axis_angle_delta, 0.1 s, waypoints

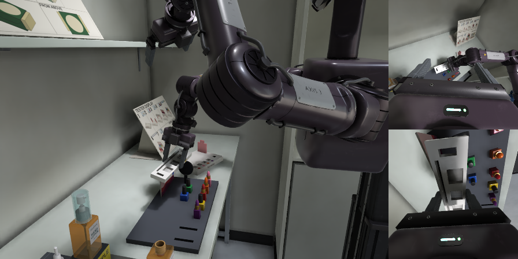R 555 -88 152, 21 12 -97, -96 19 -19, 58. L 510 68 544, 43 -65 -62, -63 -71 31, 110. Base. Camera 265 804 559, 22 -93 -29, -97 -23 0

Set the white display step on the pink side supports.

right position: 0.3 -10.2 1.0; rotation: -0.22 -0.53 -0.82 3.0; gripper: 5.1
left position: 0.0 0.0 0.0; rotation: 0.96 0.18 0.23 0.1
base: 0.0 -0.1 0.0
